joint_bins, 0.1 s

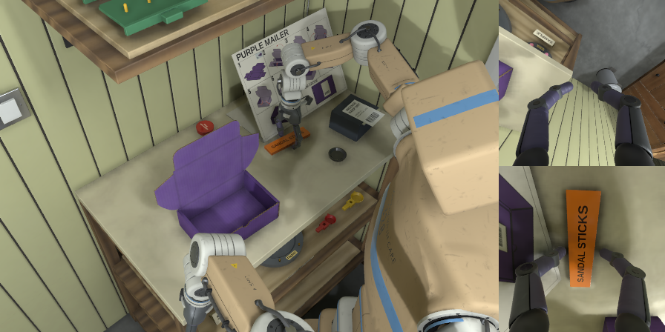R joints 117 75 -133 91 -72 6 -26, 319 -547 16, 0 0 -100, -66 75 0, 53, tips 0 -33 146, 0 36 147. L joints 111 11 -111 81 -69 14 68, 483 127 113, 17 -6 -98, 6 100 -5, 27, tips 0 22 146, 0 -22 147. Torso joints 483. Base. Camera 317 525 1053, 8 -67 -74, -99 -11 0

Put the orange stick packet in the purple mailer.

128 128 128 128 128 128 128 87 128 131 128 128 127 128 128 128 128 128 128 128 128 55 128 128 128 128 128 128 128 128 128 128
